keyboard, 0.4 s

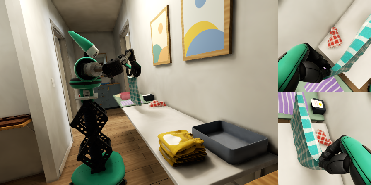R -43 46 1265, -5 99 -15, 45 16 88, 0, tips 16 42 125, 21 52 126, 6 50 126, -13 47 121, -28 49 109. L -118 46 1508, -20 98 0, -98 -20 0, 0, tips 15 -40 125, 21 -52 126, 3 -49 125, -13 -47 122, -28 -49 109. Base. Camera 408, -1 16 99, 100 9 0

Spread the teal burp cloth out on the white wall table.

B -1 -76 0.0
